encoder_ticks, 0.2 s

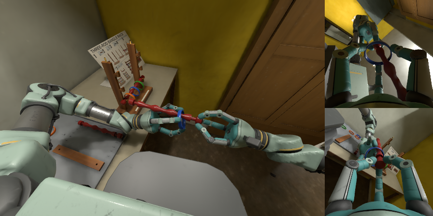R joints 66 68 -89 138 18 17 116, 344 -60 236, 14 99 5, 95 -15 26, 19, tips 0 -14 146, 16 10 146, -16 10 146. L joints 78 47 -120 122 39 56 -109, 354 8 217, 1 -94 35, 99 7 15, 63, tips 0 38 146, 35 -20 146, -34 -20 146. Torso joints 299. Base. Head 12 48. Camera 102 16 552, 65 14 -75, 21 -98 0
2795,2819,1034,3614,2253,2241,3363,19,0,-14,146,16,10,146,-16,10,146,2941,2584,678,3439,2494,2684,810,63,0,38,146,35,-20,146,-34,-20,146,299,0,0,2048,2185,2595

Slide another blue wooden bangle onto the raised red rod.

2793,2819,1036,3614,2253,2242,3362,4,0,6,135,-16,-4,123,15,-5,124,2939,2581,677,3432,2487,2686,814,48,0,30,144,24,-14,144,-22,-15,143,299,0,0,2048,2183,2595
